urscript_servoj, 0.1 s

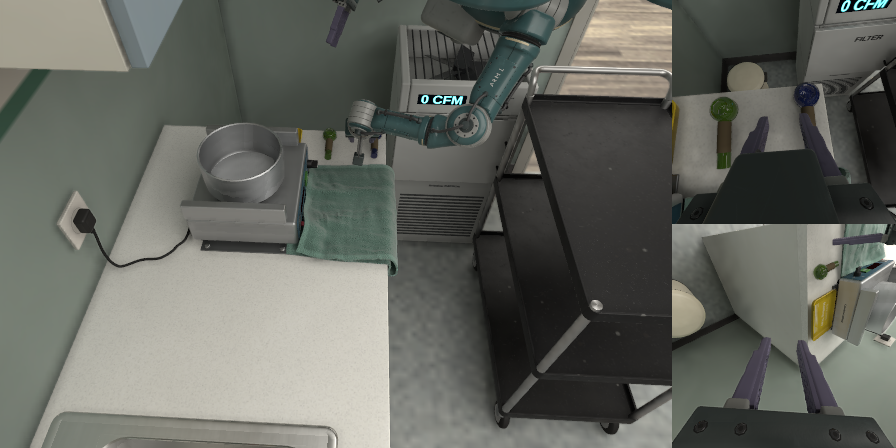R joints 50 57 -63 93 -87 47 -138, 416 -158 1058, 34 58 -74, 22 72 66, 33. L joints 22 34 -34 82 75 -73 -74, 323 117 945, -1 -59 -81, -100 0 1, 40. Torso joints 732. Camera 338 1072 1796, 4 -62 -79, -100 -5 0
servoj([0.8701, 0.9908, -1.1074, 1.6268, -1.5159, 0.8228, -2.4133]) # right
rq_move(148) # right
servoj([0.3808, 0.5950, -0.5933, 1.4354, 1.3082, -1.2746, -1.2944]) # left
rq_move(129) # left
set_torso([0.732])

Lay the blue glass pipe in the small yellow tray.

servoj([0.3560, 0.6350, -0.5916, 1.5383, 1.2873, -1.2844, -1.2354]) # left
